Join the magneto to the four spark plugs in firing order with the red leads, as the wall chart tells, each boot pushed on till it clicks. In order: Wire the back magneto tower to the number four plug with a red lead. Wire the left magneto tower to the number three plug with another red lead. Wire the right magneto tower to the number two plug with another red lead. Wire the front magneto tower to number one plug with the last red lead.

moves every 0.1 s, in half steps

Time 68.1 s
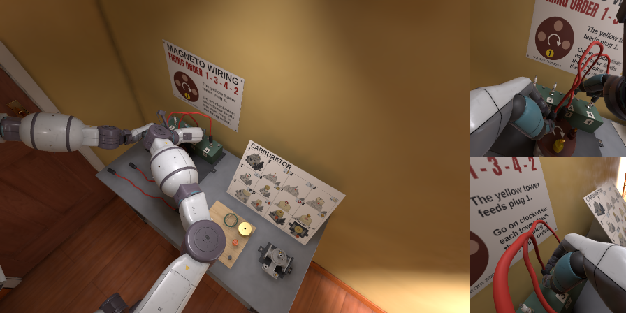C556 R468698421505568573600502492000t521547653i524579655m509556578e489661283 L433708407573567487484499401001t523456653i524426656m509445579e287634355

R500524508t503524490i504475491 Lt502476491i505529488
Rt504527489i504472490 Lt502473490i505531487
Rt503528488i503470489 Lt502472489i506532486
R502518509 L508518500
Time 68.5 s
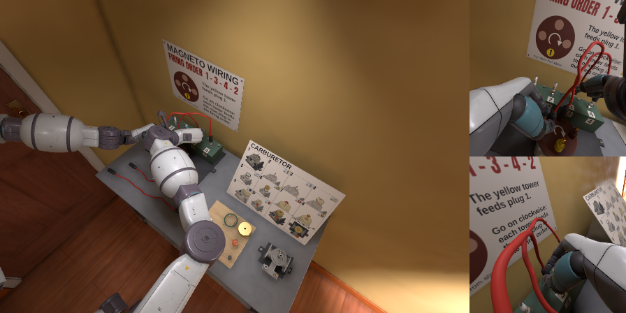C556 R468699421505568573600502492000t521548653i524579655m509556578e489661283 L433709407574567487484499401000t523456653i525427655m509445579e286634355

R500510506t504528488 L506510500
R501502504 L506504500
R499498502 L506498500
R499494502 L504494499
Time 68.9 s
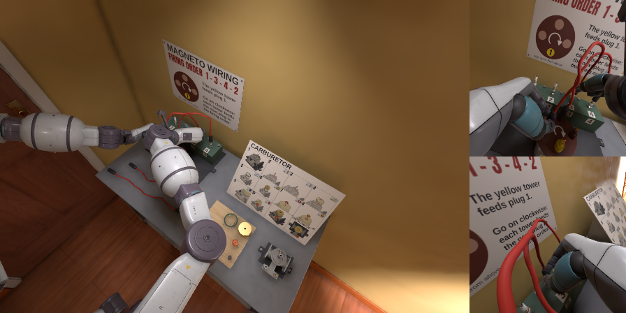C556 R468698421505568573600502492000t520548652i523578655m509556578e490661283 L433708407573567487484498401000t522457653i524427655m509445579e286634355

hold
hold
R498496499
hold
Rt505521492i504477492 Lt503478492i504524491
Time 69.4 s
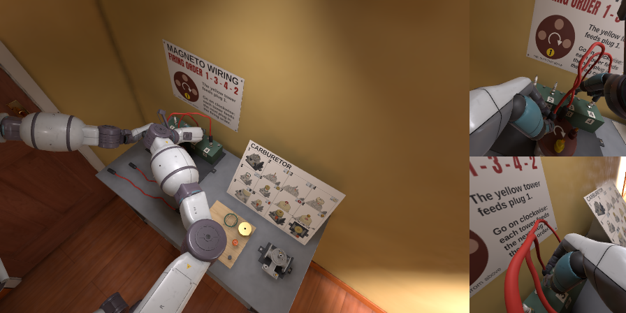C556 R468698422504569573600502492000t519548652i523579655m509556578e489661283 L433708407573567487484498401001t521457653i524427655m509445579e286633355

Rt501507498i501492498 Lt501492498i501508498
Rt500499500i500501500 Lt500501500i500499500
hold
Rt501499500
Ri500499500 Lt501500500i500500499
